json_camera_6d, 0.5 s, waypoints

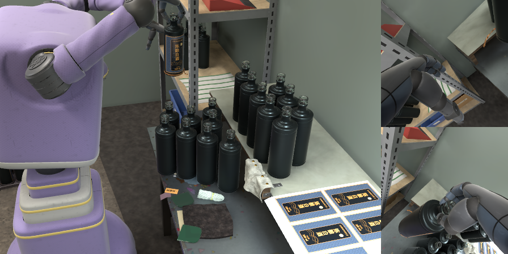R -73 -393 1595, 1 85 53, 97 -14 21, 20, tips 19 33 102, 26 69 108, 7 69 108. L -132 -345 1853, 1 84 54, -97 13 -20, 83, tips 17 11 104, 26 -92 107, 7 -92 107. Camera 1029, 0 -85 -53
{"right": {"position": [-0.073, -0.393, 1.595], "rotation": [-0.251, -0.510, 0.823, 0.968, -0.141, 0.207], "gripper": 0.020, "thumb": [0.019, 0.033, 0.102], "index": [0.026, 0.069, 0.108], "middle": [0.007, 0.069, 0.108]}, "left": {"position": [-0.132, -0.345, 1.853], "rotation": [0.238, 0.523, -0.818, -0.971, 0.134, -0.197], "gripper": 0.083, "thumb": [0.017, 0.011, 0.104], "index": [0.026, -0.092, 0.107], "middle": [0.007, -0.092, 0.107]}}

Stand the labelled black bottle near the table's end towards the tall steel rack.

{"right": {"position": [-0.066, -0.236, 1.694], "rotation": [-0.251, -0.520, 0.816, 0.968, -0.144, 0.206], "gripper": 0.005, "thumb": [0.020, 0.058, 0.088], "index": [0.026, 0.046, 0.100], "middle": [0.007, 0.057, 0.105]}, "left": {"position": [-0.132, -0.345, 1.852], "rotation": [0.237, 0.524, -0.818, -0.971, 0.135, -0.195], "gripper": 0.083, "thumb": [0.017, 0.011, 0.104], "index": [0.026, -0.092, 0.107], "middle": [0.007, -0.092, 0.107]}}
